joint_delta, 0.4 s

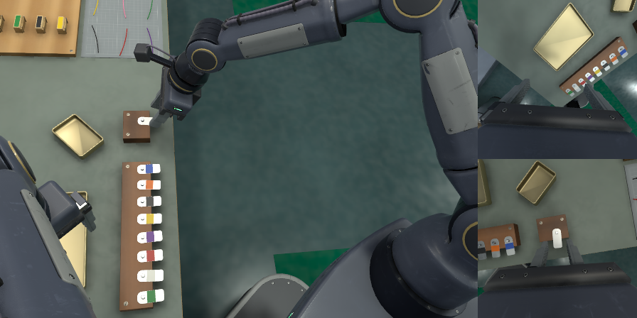R joints 3 58 17 77 -35 33 -16, 633 -67 52, 29 29 -91, 70 -72 0, 36. L joints -3 27 -2 92 -21 63 11, 487 248 186, 0 0 -100, 0 -100 0, 110. Torso joints 516. Camera 277 234 726, 21 -45 -87, -73 -66 16

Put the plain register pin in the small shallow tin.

R499519489499492482500492
